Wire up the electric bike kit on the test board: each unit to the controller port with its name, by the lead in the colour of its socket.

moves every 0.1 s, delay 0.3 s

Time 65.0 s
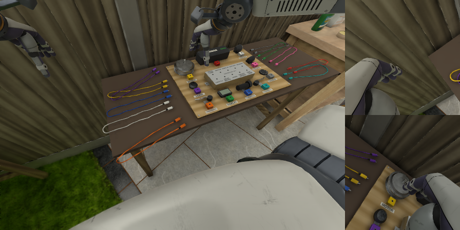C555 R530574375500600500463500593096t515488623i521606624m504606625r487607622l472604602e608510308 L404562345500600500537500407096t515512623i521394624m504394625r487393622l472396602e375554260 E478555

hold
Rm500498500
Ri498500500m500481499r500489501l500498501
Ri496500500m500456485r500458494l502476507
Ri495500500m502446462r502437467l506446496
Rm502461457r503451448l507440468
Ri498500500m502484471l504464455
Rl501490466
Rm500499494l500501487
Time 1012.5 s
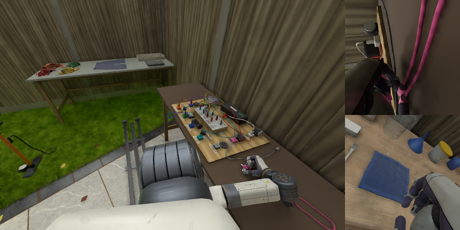C536 R597592118500600500600500509006t518532606i518562608m507544574r490540566l478539559e502576090 L596657351445565552433501426008t516469607i518436606m506455563r490457556l478459551e525637303 E585536

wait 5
Li505525487
hold
hold
hold
hold
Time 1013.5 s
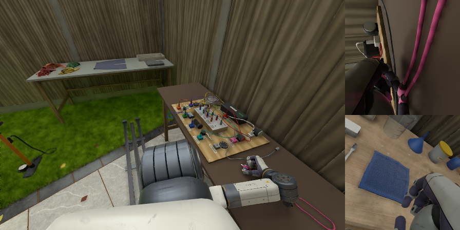C536 R597592118500600500600500509006t518532606i518562608m507544574r490540566l478539559e502576090 L596657351445565552433501426008t516469607i518436606m506455563r490457556l478459551e525637303 E585536

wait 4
Lt507471477
hold
hold
hold
Lt507471478i505524488
Lt503485492i502513496
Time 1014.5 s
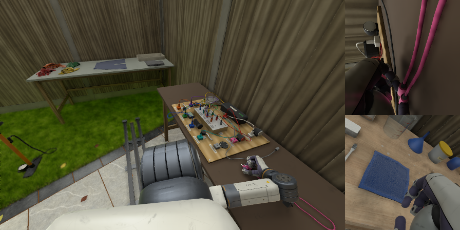C536 R597592118500600500600500509006t518532606i518562608m507544574r490540566l478539559e502576090 L596657351445565552433501426008t516469607i518436607m506455563r490457556l478459551e525637303 E585536

L500502500t500501500i500501500
Lt500502500i500498500
L499501501t500504500i500497499
L499497501t500504501i500497500
L500492500t500503500i500498500
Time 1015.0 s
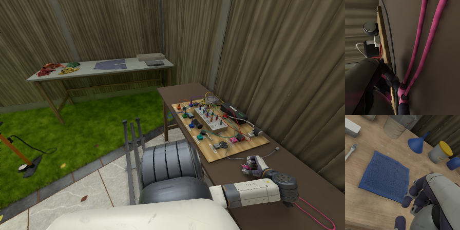C536 R597592118500600500600500509006t518532606i518562608m507544574r490540566l478539559e502576090 L596657350445565552433501426010t516470607i517434607m506455563r490457556l478459551e525637303 E585536

L500484500t500503499m500501502r500501502l500501501
L500478500t501502499m500501506
L500472500r500502506l501502505
L501472500t501500500i500500501m500500506r500501504l501501504
L500480500m500500505
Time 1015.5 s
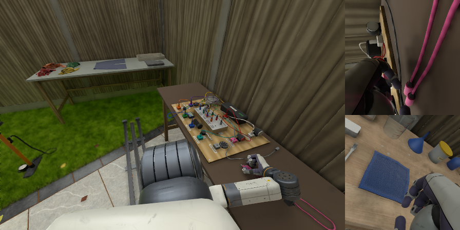C536 R597592118500600500600500509006t518532606i518562608m507544574r490540566l478539559e502576090 L596653350444565552433501426017t516475607i517431607m506456564r490458557l478459552e525637303 E585536

Lm500500505r500500502l500500502
hold
Lr500500502l500500502
Lr500500502l500500502
Lt498511503i498488503r500500502
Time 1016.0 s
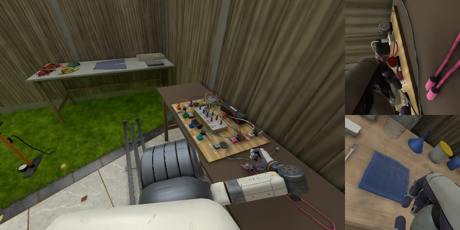C536 R597592118500600500600500509006t518532606i518562608m507544574r490540566l478539559e502576090 L596644350444565551433501426017t517476607i517431608m506456574r490460563l479461557e528636305 E585536

Lt498515511i497480516r500500502
Lt498517515i498485514l501500501
Lt500510511i500493508
Li500498502
hold
Lt499501501
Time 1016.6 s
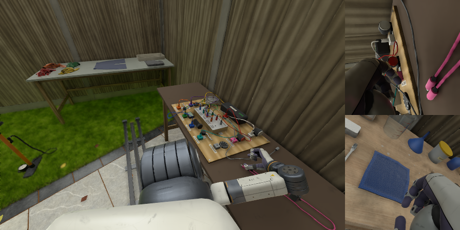C536 R597592118500600500600500509006t518532606i518562608m507544574r490540566l478539559e502576090 L596644350444565551433501426041t515490618i514412622m506456574r490460566l479461559e528636305 E585536

hold
Lt500501500
hold
hold
L500500495495501499500
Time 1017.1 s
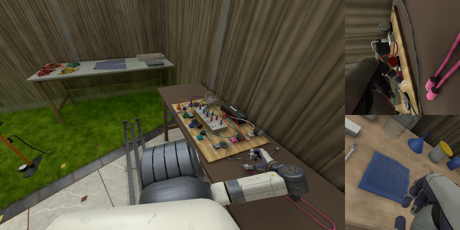C536 R597592118500600500600500509006t518532606i518562608m507544574r490540566l478539559e502576090 L596644350444565551433501426047t515496623i515410624m506456574r490460566l479461560e528636305 E585536

L500501490490502498500
L499502484486503496500
L498503481483503496500
L498503479481503495500
L498503480481503496500
L498506484485503496500
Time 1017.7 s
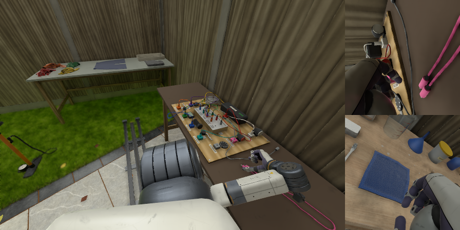C536 R597592118500600500600500509006t518532606i518562608m507544574r490540566l478539559e502576090 L596645345448574543431493428048t515496623i515410624m506456574r490460566l479461560e528636302 E585536

L499509488489502497500
L499512493494501499500
L499512497
L496510499499500500500
L492507500
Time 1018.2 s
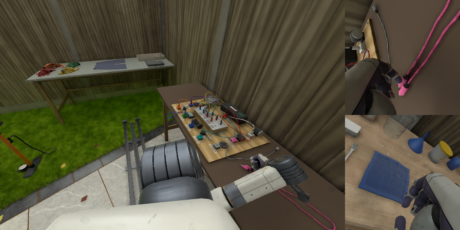C536 R597592118500600500600500509006t518532606i518562608m507544574r490540566l478539559e502576090 L595649337455586525427480435048t515496623i515410624m506456574r490460566l479461560e527637296 E585536

L488504499
L485502498
L483500498i501501500
L484499498i501501500
L491492499
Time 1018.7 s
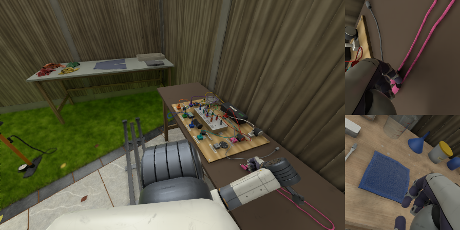C536 R597592118500600500600500509006t518532606i518562608m507544574r490540566l478539559e502576090 L592652336455586524426479436048t515496623i514410624m506456574r490460566l479461560e524639295 E585536

L499485500
L503486501
hold
hold
hold
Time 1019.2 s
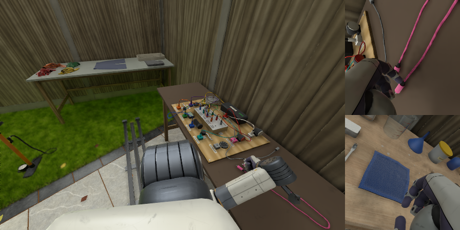C536 R597592118500600500600500509006t518532606i518562608m507544574r490540566l478539559e502576090 L587648336455586524427479435047t515496623i515411624m506456574r490460566l479461560e520640294 E585536

L500497507503501498500t500495495i500508488
L501494515506502495500t501489487i501512483
L501491523509502492500t501489484i501510486e486500516
L501491525510502492500t501490489i501509495e482499524
L501492523509502493500t500491495i501510499e482497528
L501494517507502494500t501488499i501507500e486498521
